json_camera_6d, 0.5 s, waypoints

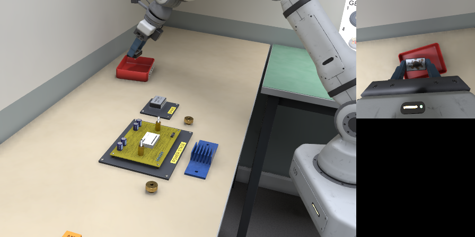R -146 -232 1337, -52 68 52, 30 -42 85, 53. Base. Camera 540, 9 -87 -48
{"arm": {"position": [-0.146, -0.232, 1.337], "rotation": [-0.798, -0.603, -0.016, 0.303, -0.424, 0.853], "gripper": 0.053}, "base": [0.000, 0.000, 0.000]}

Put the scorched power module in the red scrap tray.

{"arm": {"position": [-0.151, -0.225, 1.365], "rotation": [-0.795, -0.606, -0.018, 0.306, -0.427, 0.851], "gripper": 0.043}, "base": [0.000, 0.000, 0.000]}
